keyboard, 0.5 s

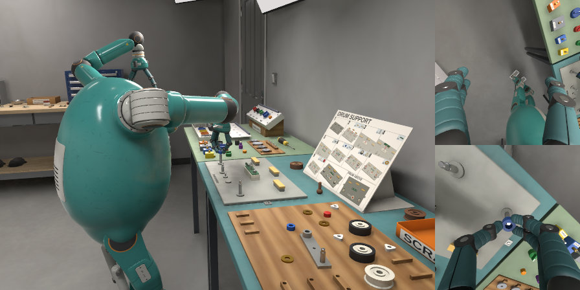R 7 397 1513, -5 100 5, -76 -7 65, 13, tips 0 -16 144, 12 14 145, -12 15 145. L -386 121 1749, 3 100 4, 94 -2 -34, 126, tips 0 75 145, 12 -74 147, -12 -74 147. Base. Camera 469, -1 24 97, 100 2 0

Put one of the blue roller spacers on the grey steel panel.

R> a2 f4 l3 x13
